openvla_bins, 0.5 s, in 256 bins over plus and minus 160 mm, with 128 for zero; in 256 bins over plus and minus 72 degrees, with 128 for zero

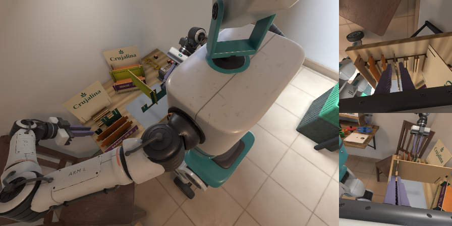R -27 -128 716, -56 79 25, -70 -61 38, 2. L -399 90 760, 40 11 91, -70 -60 38, 22. Base. Camera 772, -4 -49 -87

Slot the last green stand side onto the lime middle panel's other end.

128 127 126 127 128 128 0 128 129 130 128 128 128 43 128 128 128
